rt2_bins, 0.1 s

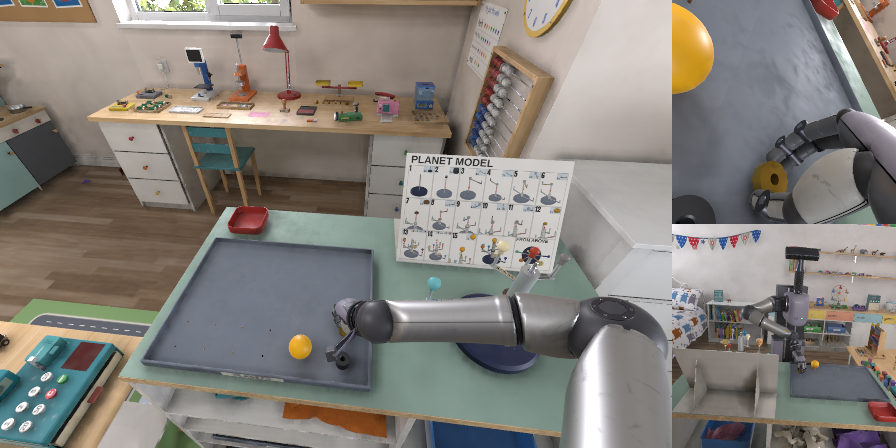R 478 -81 820, 0 0 -100, 97 26 0, 22, tips 12 22 104, 20 56 104, 6 57 105, -8 36 47. Base. Head -8 41. Camera 134 -13 1439, 75 -10 -66, -14 -99 0

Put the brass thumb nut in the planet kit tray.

0 128 128 128 128 128 128 234 129 126 129 128 129 129 128 129 129 128 128 128 128 128 128 128 128
